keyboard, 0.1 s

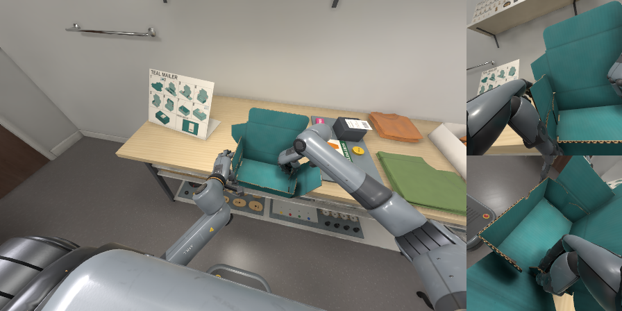R 248 568 396, 35 94 -6, -88 35 33, 0, tips 17 32 122, 23 46 122, 6 47 121, -12 45 119. L 5 523 385, 40 80 46, 13 45 -88, 96, tips 16 16 120, 29 -108 122, 6 -109 124, -18 -109 120. Base. Camera 1408, 0 76 65, 100 0 0

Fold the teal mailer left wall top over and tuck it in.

R> thumb 0 -1 0 middle 0 -1 -2 L> d3 w4
